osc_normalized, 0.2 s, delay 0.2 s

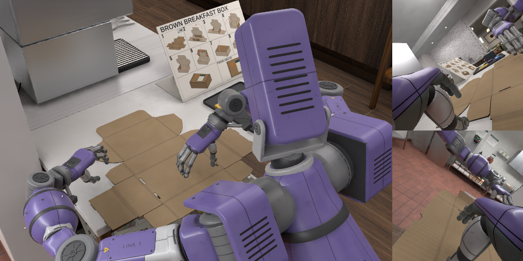R 442 -24 909, 1 13 -99, 6 99 13, 88, tips 15 -4 125, 21 98 125, 4 99 125, -12 99 122. L 620 215 914, 23 -57 -79, -30 73 -62, 48, tips 15 -19 124, 21 -74 126, 4 -91 126, -12 -76 122. Base. Camera -320 569 1783, 63 -48 -60, -62 -79 -2

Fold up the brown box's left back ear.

[0.000, 0.000, 0.000, 0.000, 0.000, 0.000, -0.84, 0.000, 0.000, 0.000, 0.000, 0.000, 0.000, 0.000, 0.000, 0.000, 0.000, 0.000, 0.000, 0.000, 0.000, 0.000, 0.000, 0.000, 0.000, 0.32, 0.000, -0.070, -0.012, 0.000, 0.040, -0.004, 0.000, -0.016, -0.006, 0.000, 0.000, 0.000, 0.000, 0.000, 0.000]
